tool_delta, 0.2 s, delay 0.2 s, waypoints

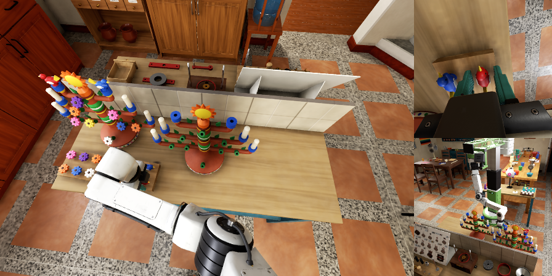R -245 677 153, 0 100 1, -15 1 -99, 38. Base. Head 20 63. Camera 721, 0 89 45, 100 0 0

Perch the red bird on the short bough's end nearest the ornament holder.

R500500505499501499479 E502497
